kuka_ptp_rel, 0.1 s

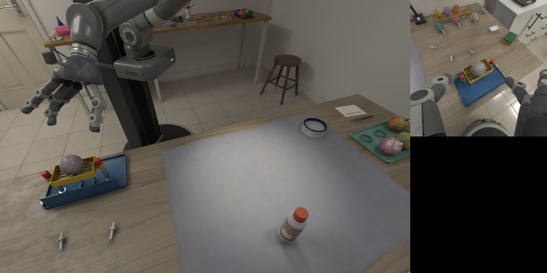R joints -4 58 -98 134 90 55 8, 197 -533 961, 8 -70 -71, -99 -10 0, 119, tips 0 -71 176, 30 125 157, 0 71 179, -30 125 157. Torso joints 656. Base. Camera 689 -788 1273, -27 68 -68, 94 34 -3

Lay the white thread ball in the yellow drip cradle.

PTP_REL {A1 -2.38, A2 -0.51, A3 -2.96, A4 0.96, A5 -2.82, A6 0.38, A7 1.14}
GRIP(125.7)
